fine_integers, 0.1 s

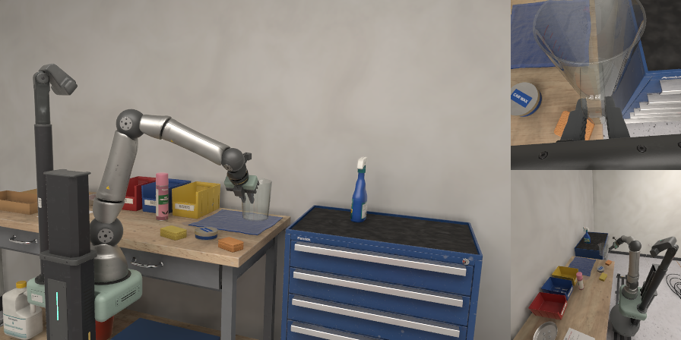R 317 -412 1096, 68 2 -73, 3 -100 0, 21. Base. Camera -1146 -1005 1446, 92 36 -15, 37 -93 3
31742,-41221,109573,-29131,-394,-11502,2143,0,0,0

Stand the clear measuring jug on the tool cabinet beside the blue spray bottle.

31669,-41267,109619,-29098,-389,-11576,0,106,-6358,15
